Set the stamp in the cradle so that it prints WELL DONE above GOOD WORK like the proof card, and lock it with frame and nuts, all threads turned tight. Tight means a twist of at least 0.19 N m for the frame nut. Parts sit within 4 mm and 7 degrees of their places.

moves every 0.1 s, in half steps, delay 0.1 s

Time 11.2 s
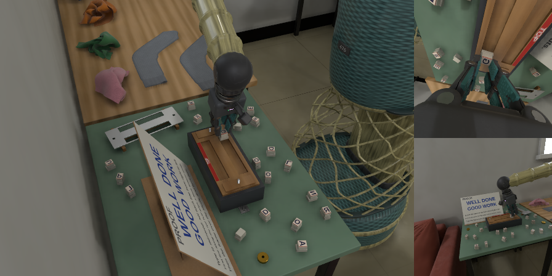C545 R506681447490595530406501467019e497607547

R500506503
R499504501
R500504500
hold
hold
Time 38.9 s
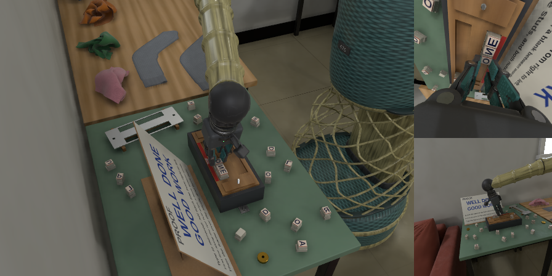C545 R502682421489595529406499466019e509604522

R500504500
hold
hold
R501502499501500501510
R501500499501500501507
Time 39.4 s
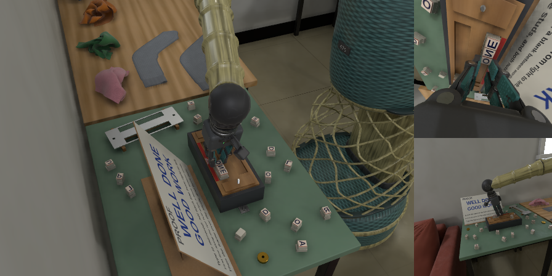C545 R502683420489595529406499466019e509604521

R500500500500500500500
hold
hold
hold
R503486497500498500500
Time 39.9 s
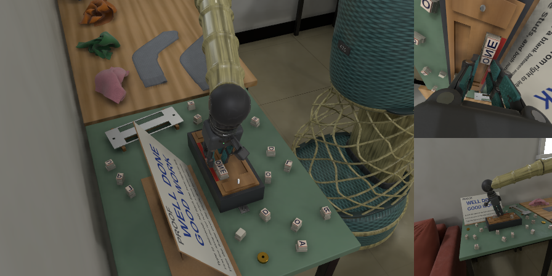C545 R502683420488595529406499466026e509604521

R505468494499492499500
R514454485496474496500
R523452472494456492500
R531464458494438489500
R538480450493424490500
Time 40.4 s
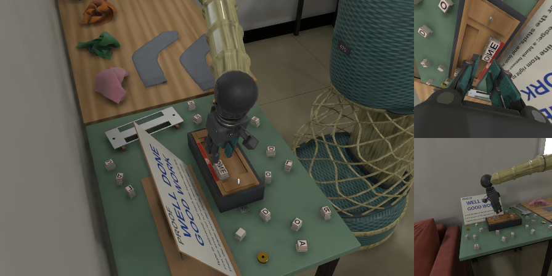C545 R505674417487596524414501449026e510600521

R540492447491418492500
R540498447491416495500
R540504447493416499500
R540510447494418503500
R540516447495418506500
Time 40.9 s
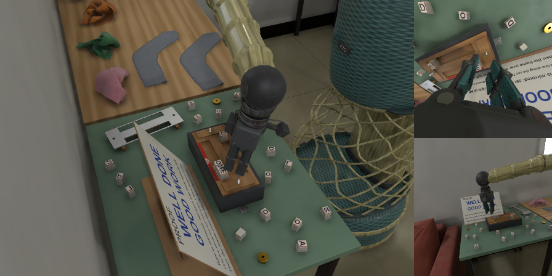C545 R516672402481598505474500403026e511603518

R539524449495420509500
R536540452496426510500
R534554458498434511500
R524558468498448511500
R518554478498464509500
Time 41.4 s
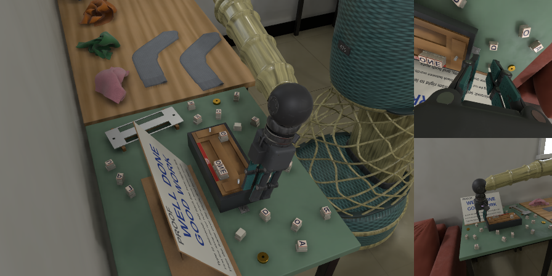C545 R525679390477597488540498408026e513609512

R509540487499480504500
R505526494499490501500
R501514499
R499506501
hold
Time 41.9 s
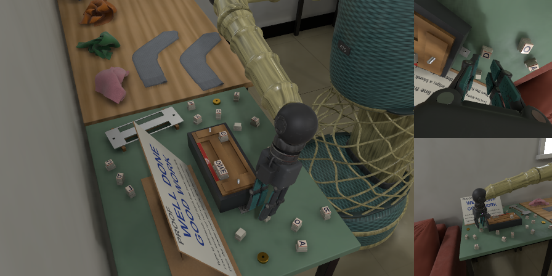C545 R529690385476595481562500421026e513614510

hold
hold
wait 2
R500506500500502503500e500508497
R499514499
R500522497499500501500
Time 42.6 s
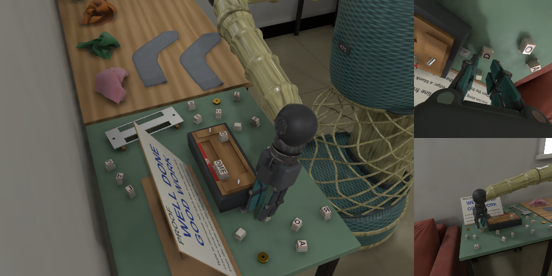C545 R528691385475595481561500421026e513615510

R500522500499500501500
R501516501
R501510499
hold
R500502500
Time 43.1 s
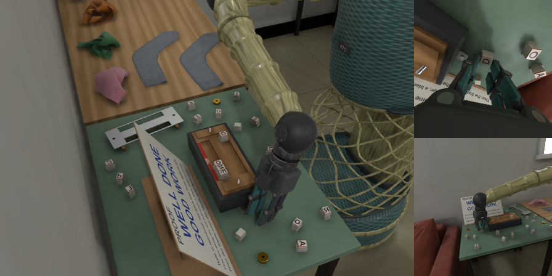C545 R528696385474595481561501421026e513617509

R499500501500500500474
hold
hold
hold
hold
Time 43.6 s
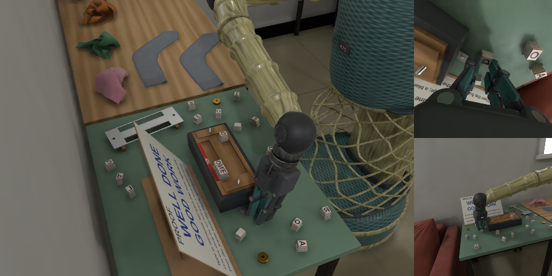C545 R528696385474595481561501421019e513617509

hold
R501486501
R500470503500504500500
R495448509500512497500
R488432516501524493500
R477428531501542490500
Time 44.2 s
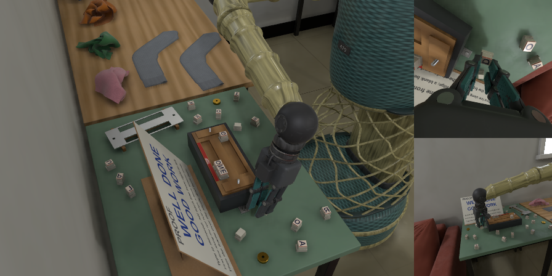C545 R527688386474595482555500417019e513614510

R471436544501556487500
R465450549502566489500
R461464554505572488500
R464476554505572491500
R463480555505574494500
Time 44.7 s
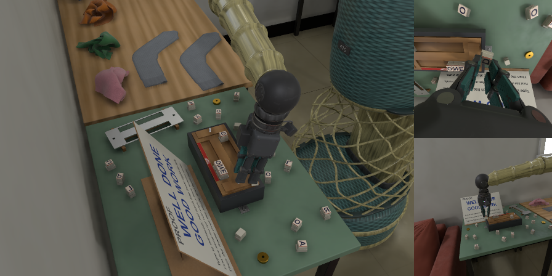C545 R518673399479598498500497400019e511605517

R460484555506576497500
R460488555507576498500
R461492557507574501500
R463492555509574505500
R464498551510570507500
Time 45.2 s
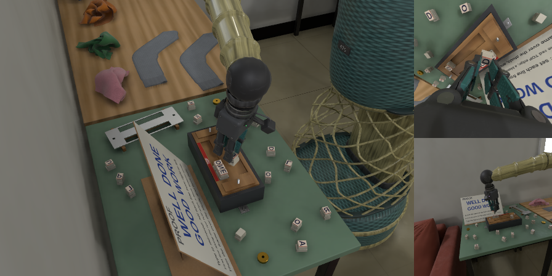C545 R508670414485598516434502425019e509600524

R468506544509562508500
R475518536507548507500e493506510
R483526528506534505500e493514505
R489528515504520504500
R496520504
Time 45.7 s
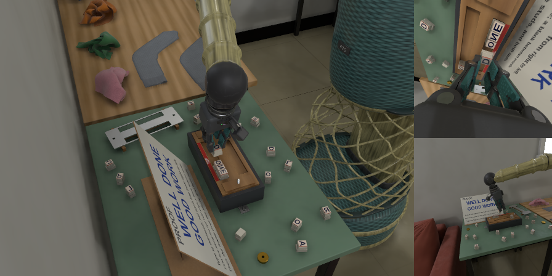C545 R501673424489595528408501462019e507600527

R500510500
R500504500499500501500
hold
R500500500500500500500
hold
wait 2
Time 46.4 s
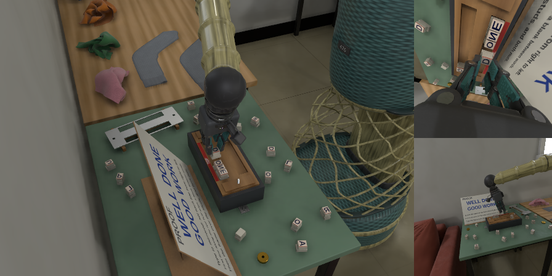C545 R500676425489595529406500465019e507601527

R504508498501502501500
R504516498503504503500
R503520497
R501520499
R500516500
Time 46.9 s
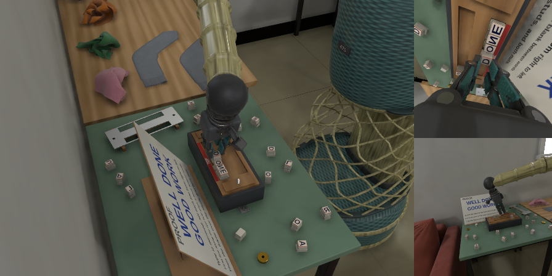C545 R501680424489595530406499467019e507602525

R500512500
R503508497
R503506494
R501504496
R501504499
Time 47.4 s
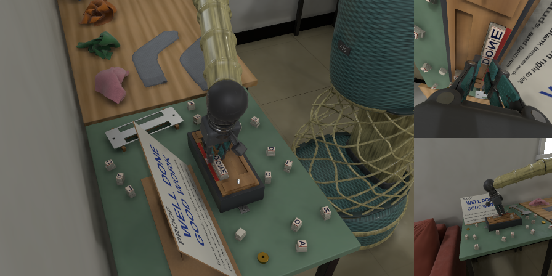C545 R501683424489595530406499467019e507604524

hold
hold
hold
R500500500500500500510
R500500500500500500507
hold
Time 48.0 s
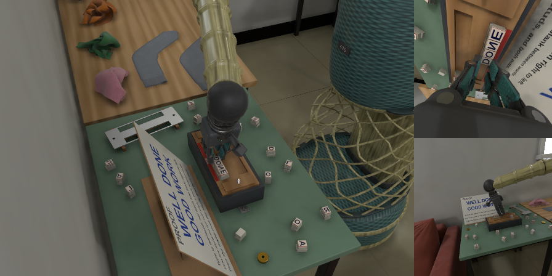C545 R501683424489595530406499467025e507604524

hold
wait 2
R500486503
R502472507
R504458525500506500500
R505452548499510499500
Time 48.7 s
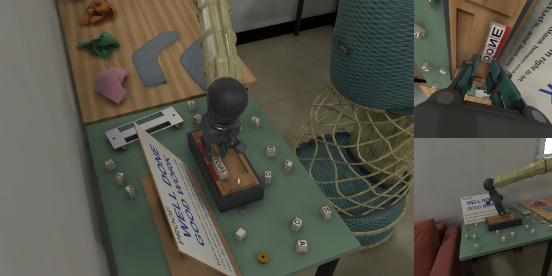C545 R501680424489595530406499467026e507603525

R510462575499516499500
R521478595499522499500
R531496605499528499500
R538510609500530497500
R541520606501530499500
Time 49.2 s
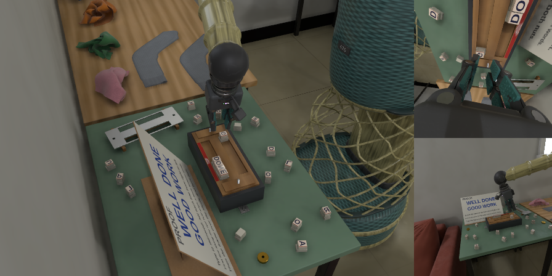C545 R506672445494595530401499483026e502594546

R542530599501530499500e481504583
R543540580503526497500
R539550558503520497500
R531556534501514499500
R519556518501510499500
